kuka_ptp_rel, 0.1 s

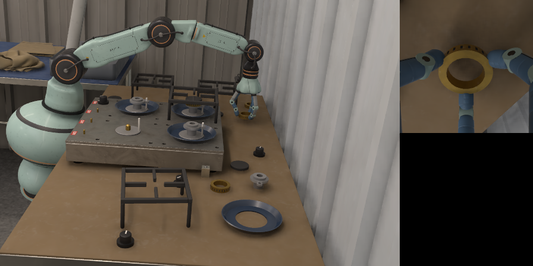R joints -1 49 44 0 76 3, 650 10 33, 0 0 -100, 100 -3 0, 50, tips 0 -34 146, 28 16 146, -29 16 146. Torso joints 181. Base. Camera 450 -1790 659, 1 93 -37, 100 2 7

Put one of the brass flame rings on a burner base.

PTP_REL {A1 1.47, A2 -2.68, A3 1.56, A4 0.27, A5 1.15, A6 -1.49}
GRIP(35.3)
